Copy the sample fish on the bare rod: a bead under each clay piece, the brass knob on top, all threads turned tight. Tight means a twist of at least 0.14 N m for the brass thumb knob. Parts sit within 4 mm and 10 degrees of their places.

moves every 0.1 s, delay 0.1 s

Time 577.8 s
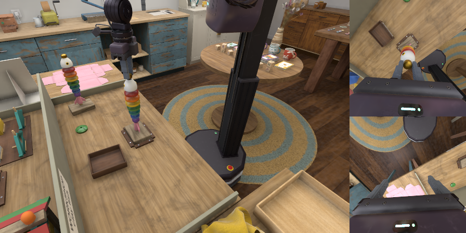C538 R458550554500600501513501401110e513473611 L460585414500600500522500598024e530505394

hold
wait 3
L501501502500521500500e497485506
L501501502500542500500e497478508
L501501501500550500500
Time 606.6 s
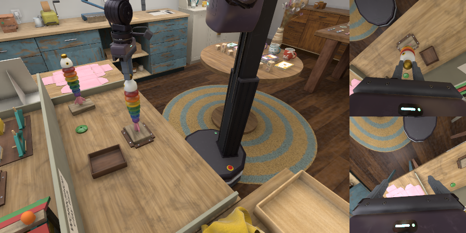C538 R458550554500600501513501401110e513473611 L460586413500600500476500403024e530498396

L502501501500553500500e495495505
L502501501500553500500
L502501501500553500500
L502501501500553500500e495494506
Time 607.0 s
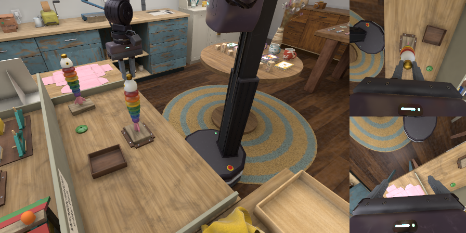C538 R458550554500600501513501401110e513473611 L460586413500600500413500451024e530496396

L502501502500553500500
L502501502500554500500
L502501501500554500500e495503502
L502501501500553500500
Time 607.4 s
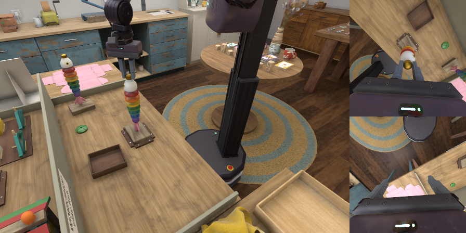C538 R458550554500600501513501401110e513473611 L460586413500600500404500529024e530492398

L502501501500553500500e495505501
L501501502500554500500
L501501502500553500500e495505501
L502501501500553500500
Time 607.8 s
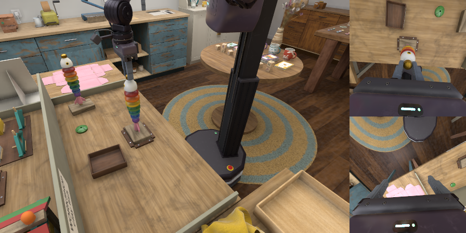C538 R458550554500600501513501401110e513473611 L460586413500600500456500590024e530492398

L501501501500554500500e496505501
L501501502500554500500
L502501502500553500500e496504501
L502501502500553501500
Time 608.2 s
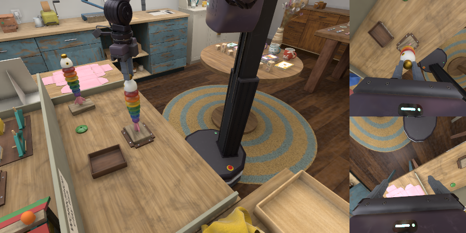C538 R458550554500600501513501401110e513473611 L460586413501600500535500594024e530493398

L501501502500553500500e496502502
L502501502500554500500e496506500
L502501502500554500500
L501501502500553500500
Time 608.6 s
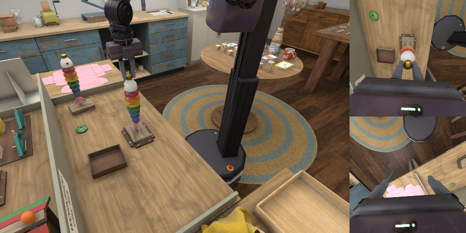C538 R458550554500600501513501401110e513473611 L460586413500600500592500539024e530493398

L502501502500550500510
L502501502500531500509
L502501502500511500500
hold
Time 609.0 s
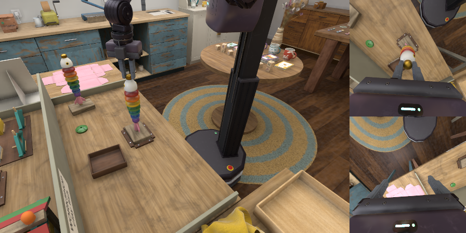C538 R458550554500600501513501401110e513473611 L460586413500600500598500483024e530491399

hold
hold
L501500502
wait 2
L502500502500478500500
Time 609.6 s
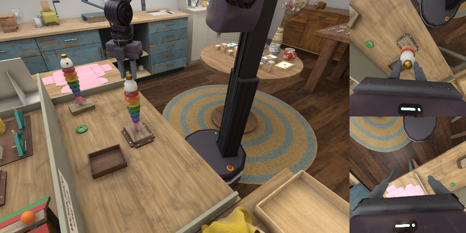C538 R458550554500600501513501401110e513473611 L460586413500600500598500482033e530491399

L502500502500456500500
L501500502500449500500
L501500502500448500500
L502501502500448500500
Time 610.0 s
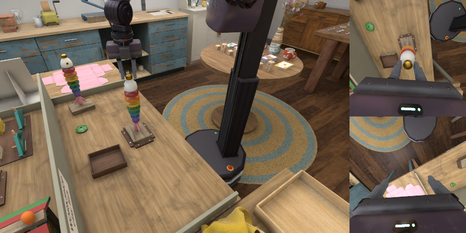C538 R458550554500600501513501401110e513473611 L460586413500600500594500534033e530494397

L502500502500448500500e496508500
L502500502500448500500
L501500502500449500500
L502501502500448500500
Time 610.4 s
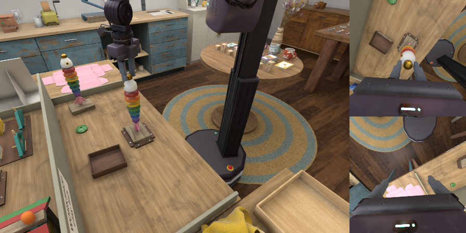C538 R458550554500600501513501401110e513473611 L460586413500600500542500591033e530497396

L502500502500448500500
L502500502500448500500e496505501
L501500502500448500500e495497504
L501500503500449500500
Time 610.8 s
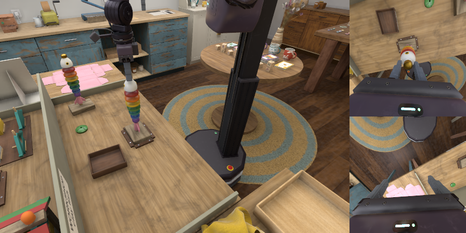C538 R458550554500600501513501401110e513473611 L460586413500600500465500594033e530500395

L502500502500448500500
L503501502500448499500e496502502
L502501502500448499500
L501500502499448500500e495504502
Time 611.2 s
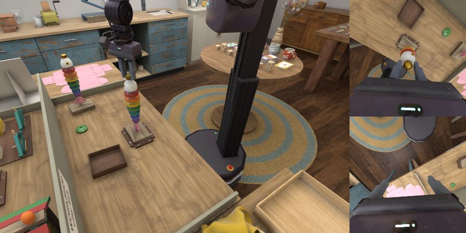C538 R458550554500600501513501401110e513473611 L460586413500600501409500541033e530499395

L502501502500448500500e496499503
L502500502500449500500
L502499502500448500500
L502500502500448500500e496502502
